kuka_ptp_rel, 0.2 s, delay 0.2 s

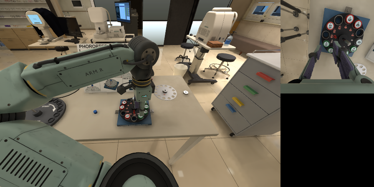R joints -75 113 56 133 -130 -97 10, 495 -11 96, 0 2 -100, 98 20 0, 35. Torso joints 550. Base. Camera 238 -2 435, 72 -2 -69, -3 -100 0

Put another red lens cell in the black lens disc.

PTP_REL {A1 9.87, A2 -0.92, A3 4.88, A4 -6.78, A5 4.73, A6 -2.39, A7 2.43}
SET_torso({t1 -1.0})
